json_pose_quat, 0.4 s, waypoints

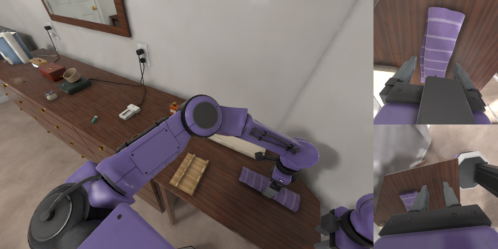R 401 -225 92, 0 0 -100, -100 -3 0, 38. L 522 -73 44, 0 1 -100, -100 -1 0, 94. Base. Camera 116 47 631, 58 41 -71, 57 -82 0
{"right": {"position": [0.401, -0.225, 0.092], "rotation": [0.000, 0.719, -0.695, 0.002], "gripper": 0.038}, "left": {"position": [0.522, -0.073, 0.044], "rotation": [0.003, -0.711, 0.703, 0.002], "gripper": 0.094}, "base": [0.000, 0.000, 0.000]}

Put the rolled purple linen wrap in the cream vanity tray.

{"right": {"position": [0.401, -0.225, 0.091]}, "left": {"position": [0.522, -0.076, 0.012], "rotation": [0.003, -0.708, 0.706, 0.001]}}
